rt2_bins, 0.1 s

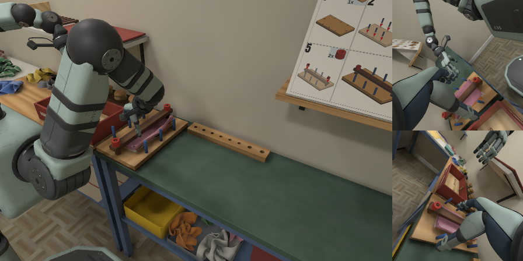R 382 -112 181, -1 11 -99, 34 93 10, 81, tips 13 -10 103, 20 88 105, 5 90 106, -8 34 55. L 367 108 295, -1 -1 -100, 0 100 -1, 81, tips 13 10 103, 17 -88 105, 3 -89 106, -10 -90 102. Base. Camera -122 -691 694, 69 44 -58, 55 -84 2

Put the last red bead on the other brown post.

0 130 114 130 130 126 118 0 128 128 128 128 128 128 128 128 128 128 128 128 128 128 128 128 128 128 0 128 128 128 128 128 128 128 128 128 128 128 128 128 128 128
